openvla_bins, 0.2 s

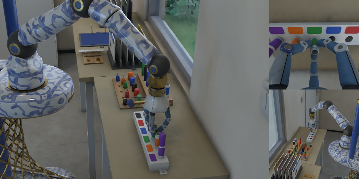R 71 141 1372, -3 87 50, 34 -46 82, 18, tips 0 -15 146, 15 9 147, -17 9 146. Base. Camera 867, 3 -87 -49

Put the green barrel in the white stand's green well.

129 118 123 128 128 128 42 128 125 128 131 130 128 125 130 128 128 128 128
